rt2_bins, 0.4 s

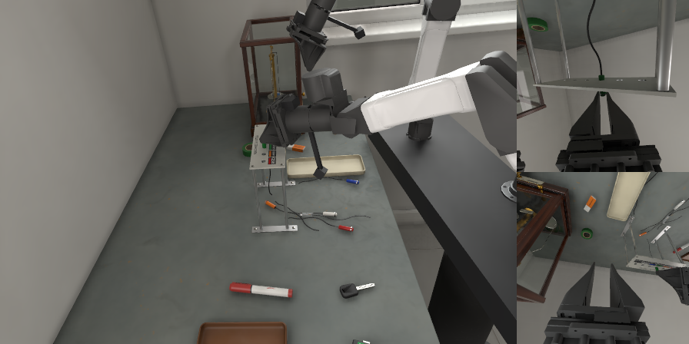R 365 -372 1086, 49 -1 -87, 1 100 0, 27. L 518 -151 1005, 77 -58 -25, 59 80 -2, 12. Camera 554 592 1445, -1 -81 -58, -99 9 -11

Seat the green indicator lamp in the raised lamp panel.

0 128 128 128 128 128 128 163 128 128 122 129 128 128 222
